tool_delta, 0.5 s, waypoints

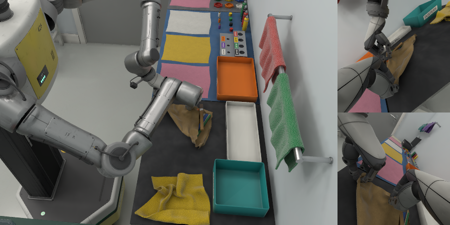R 87 990 862, 2 100 5, 28 -5 96, 0, tips 17 42 133, 18 57 134, 7 49 68, -11 46 60. L -22 1012 899, 2 100 -1, -98 2 18, 0, tips 18 -44 133, 18 -59 134, 7 -49 68, -11 -46 60. Base. Camera 1036, 0 77 64, 100 0 0

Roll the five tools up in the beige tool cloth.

R516486484503500510501t501516494i502486494m500500500r500500500 L501499500500500501501t501489496i502511496m500500500r500500500 B500499499
